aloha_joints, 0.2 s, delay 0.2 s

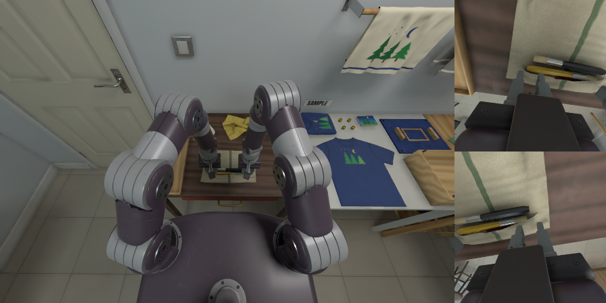R joints -16 52 6 115 -7 7 25, 397 -96 840, 0 -1 -100, -2 -100 1, 27. L joints -19 36 38 93 -2 13 20, 402 76 840, 2 0 -100, -1 -100 0, 27. Torso joints 754. Base. Head 0 57. Camera 13 0 1616, 54 0 -84, 0 -100 0
[-0.325, 0.622, 0.659, 1.615, -0.039, 0.229, 0.352, 0.29, -0.280, 0.913, 0.102, 2.001, -0.129, 0.124, 0.430, 0.29, 0.754, 0.000, 0.000, 0.000, 0.002, 1.001]

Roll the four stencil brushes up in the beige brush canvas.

[-0.397, 0.651, 0.683, 1.607, -0.042, 0.184, 0.427, 0.29, -0.349, 0.936, 0.141, 1.984, -0.175, 0.081, 0.546, 0.29, 0.754, 0.000, 0.000, 0.000, 0.003, 1.001]
